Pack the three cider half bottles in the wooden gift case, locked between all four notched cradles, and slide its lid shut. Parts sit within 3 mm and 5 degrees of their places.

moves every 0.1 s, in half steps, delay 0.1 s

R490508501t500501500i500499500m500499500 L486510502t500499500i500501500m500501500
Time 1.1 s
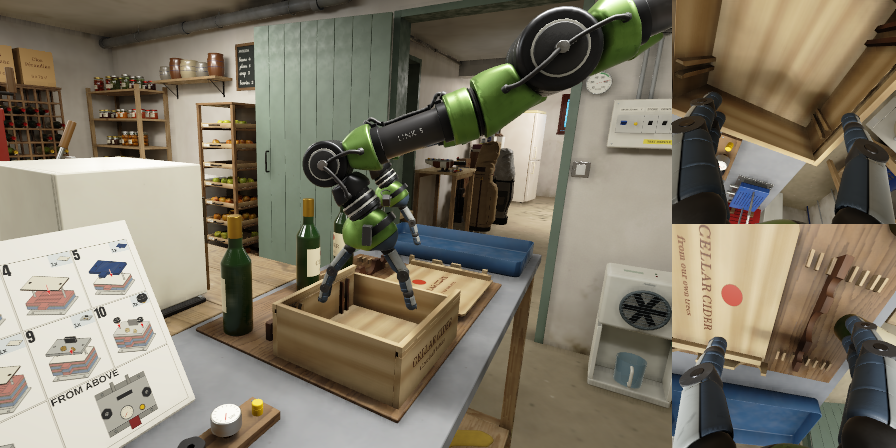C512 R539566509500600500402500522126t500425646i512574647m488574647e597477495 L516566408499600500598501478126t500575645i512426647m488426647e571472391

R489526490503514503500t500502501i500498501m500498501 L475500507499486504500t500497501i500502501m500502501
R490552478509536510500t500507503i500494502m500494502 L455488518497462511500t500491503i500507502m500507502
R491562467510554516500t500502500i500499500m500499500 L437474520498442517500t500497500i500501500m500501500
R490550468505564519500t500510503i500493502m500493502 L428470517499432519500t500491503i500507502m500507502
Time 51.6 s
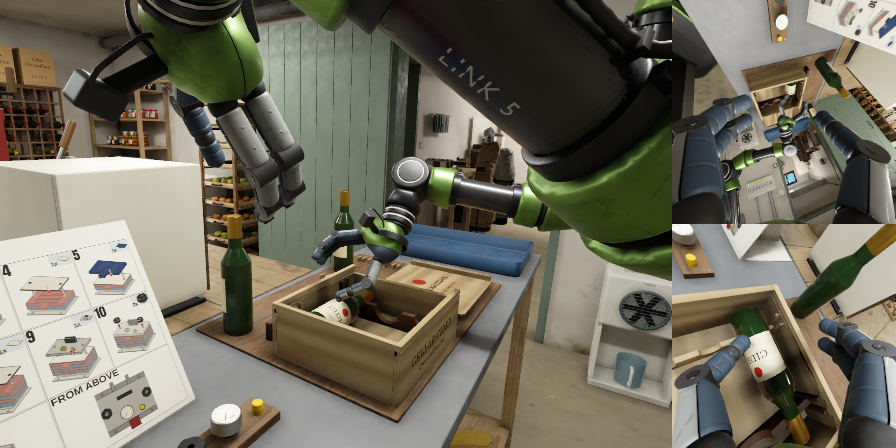C512 R499562425418558495461452578076t500453645i512546646m488546647e619522409 L481507335508580560429462559070t500544645i512457647m488457647e565509296

R392500538430550522500
R385514537434550522500
R395532530447546516500
R410542520463538512500
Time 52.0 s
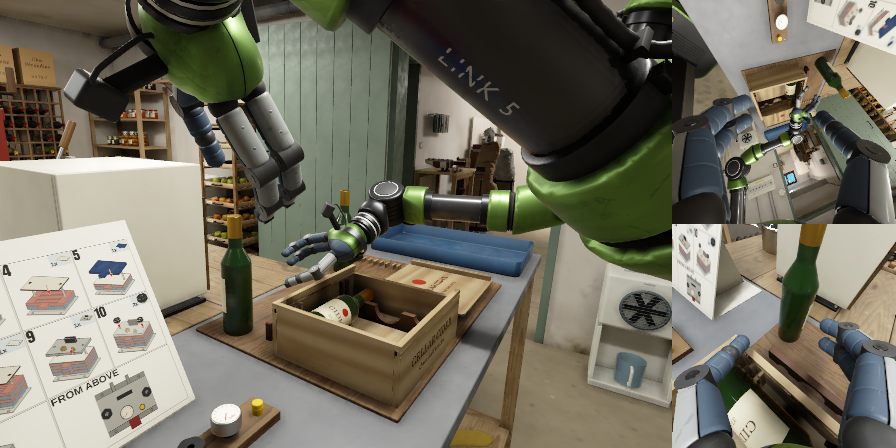C512 R479562432411545499492487599077t500452645i512547646m488547647e607521415 L481507335508580560429462559070t500544645i512457647m488457647e565509296

R441536511479526506500
R468522504490516503500
hold
hold
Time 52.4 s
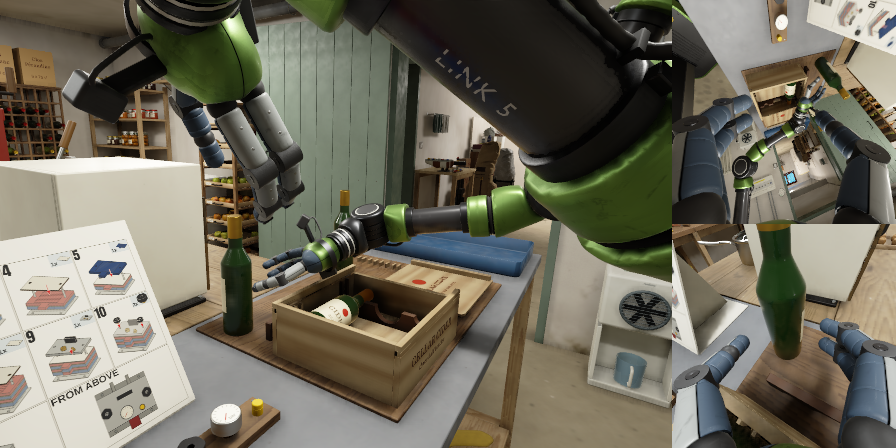C512 R468568435410542507508500600077t500452645i512547646m488547647e598518418 L481507335508580560428462559070t500544645i512457647m488457647e566509296

hold
hold
hold
hold
hold
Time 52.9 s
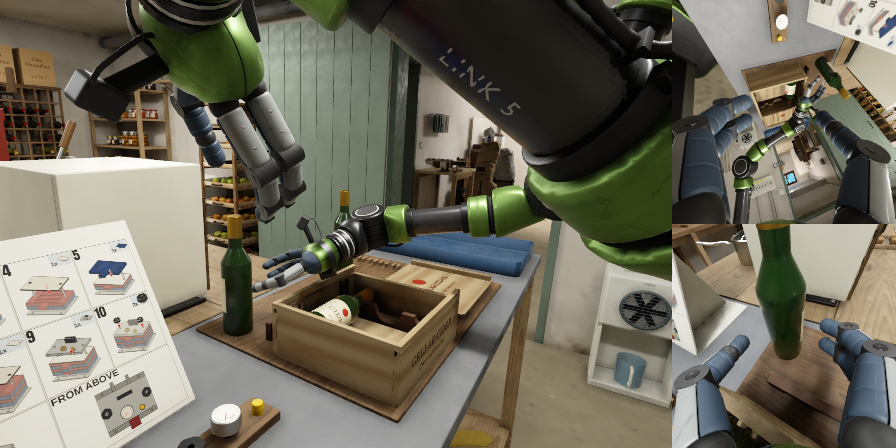C512 R468568435410542508508500600077t500452645i512547646m488547647e597518418 L481507335508580560429462559070t500544645i512457647m488457647e566509296

R502498500
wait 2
R482508502
R464516504
R450522506
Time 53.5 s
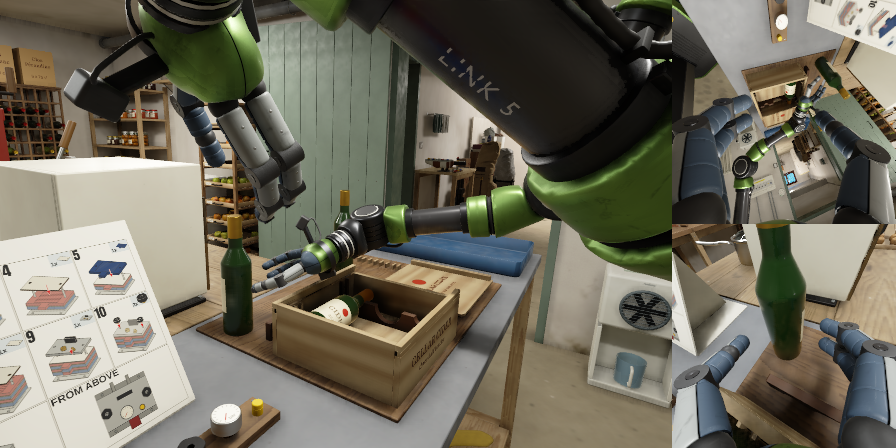C512 R468568435410542508508500600077t500452645i512547646m488547647e596518418 L481507335508580560429462559070t500544645i512457647m488457647e566509296

R452522505
R458520505
R466514502t500505500i500496500m500496500
R476510501t500506500i500495500m500495500
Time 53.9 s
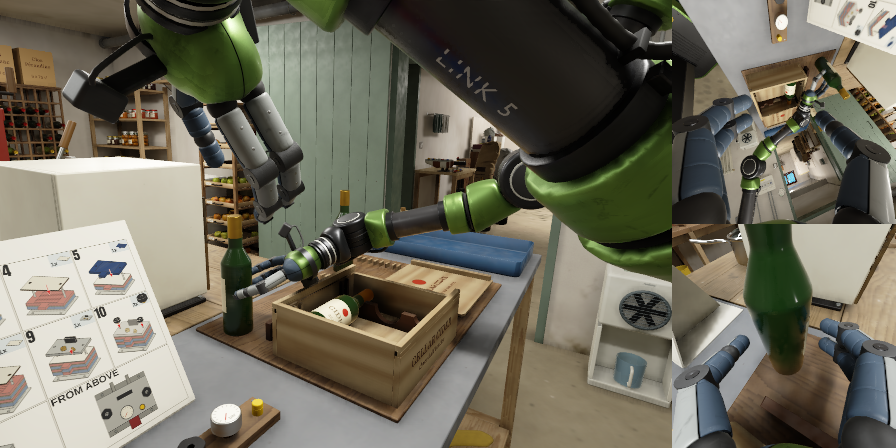C512 R459573436410542507508500600077t500452645i512547646m488547647e585514422 L481507335508580560428462559070t500544645i512457647m488457647e566509296

R486504500i500495500
R494502501t500505500i500495500m500495500
Rt500505500i500495500m500495500
Rt500505500i500495500m500495500
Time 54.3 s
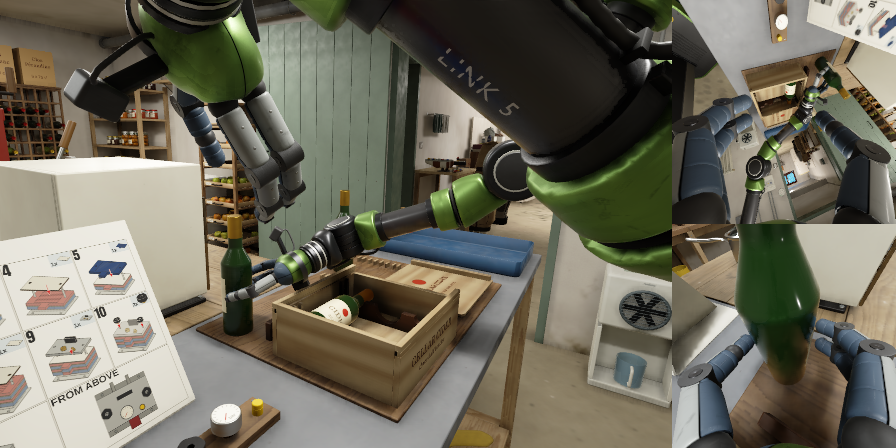C512 R455574436410542507508500600066t500458645i512542646m488542647e580511423 L481507335508580560429462559070t500544645i512457647m488457647e566509296

Rt500505500i500495500m500495500
Rt500501500i500495500m500495500
Rt500499500i500495500m500495500
Rt500504500i500497500m500497500
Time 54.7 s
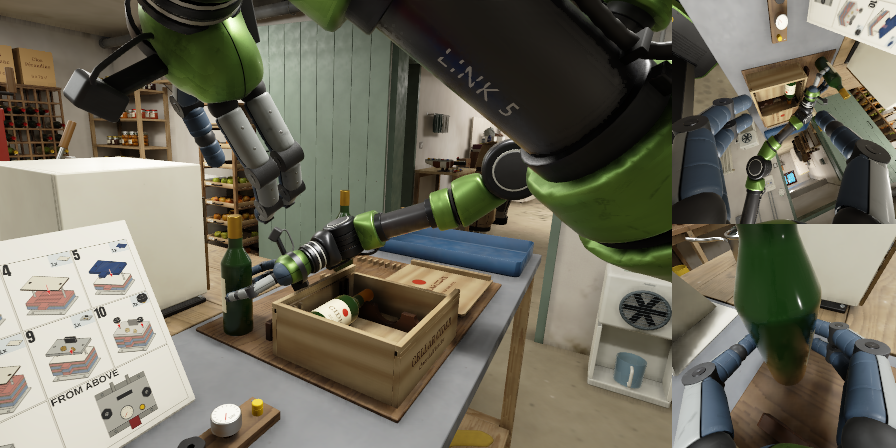C512 R455574436410542508508500600057t500462645i512536647m488536647e580511423 L481507335508580560429462559070t500544645i512457647m488457647e566509296

R504496500498500500500t500516497i500490498m500490498
Rt500527493i500483496m500483496
Rt500529491i500480495m500479495
R502498500t500528492i500478495m500478495
hold
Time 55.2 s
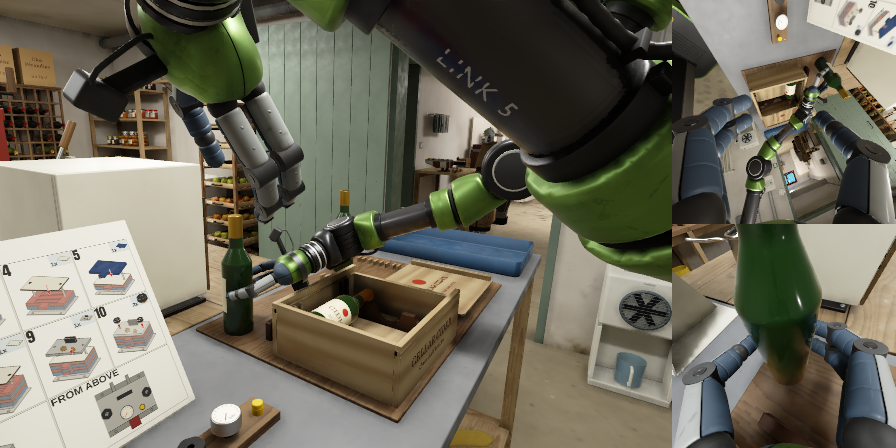C512 R455574436410542507508501600052t500465644i512535646m488535647e580511423 L481507335508580560428462559070t500544645i512457647m488457647e566509296

hold
R504472500502500502500
R506450499504496504500
R510436497517486510500
R519436494530472519500
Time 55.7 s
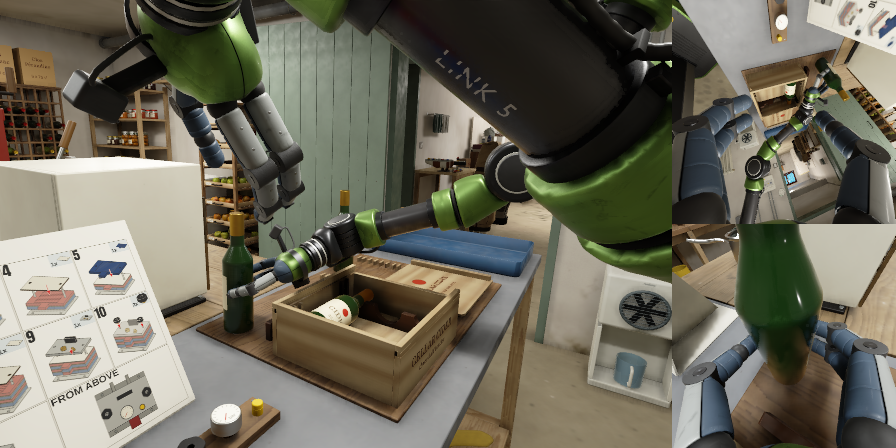C512 R455572436409542507508500600052t500465644i512535646m488535647e582512423 L481507336508580560428463559070t500544645i512457647m488457647e566510296

R535448488541462526500
R547452485546456531500
R556462480548454533500
R562464479550452535500
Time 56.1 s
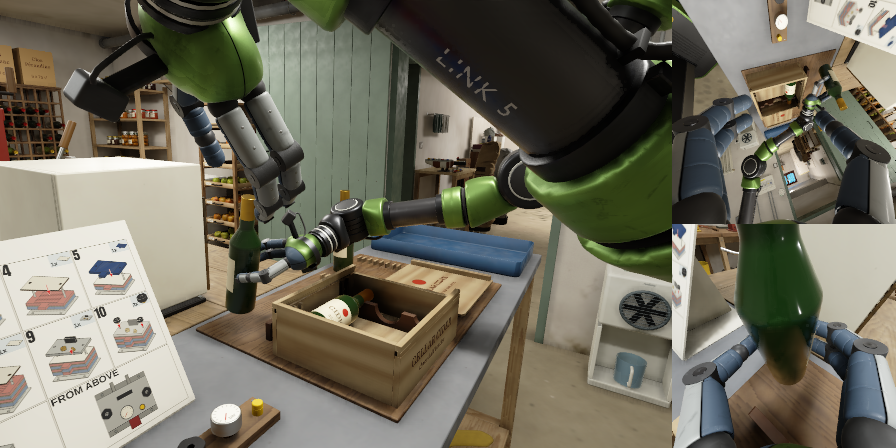C512 R460562434404529496489478597052t500465645i512535646m488535647e588515422 L481507335508580560429462559070t500544645i512457647m488457647e566510296

R566468474550452533500
R568470476550452533500
R568476474550452533500
R568480476548452535500
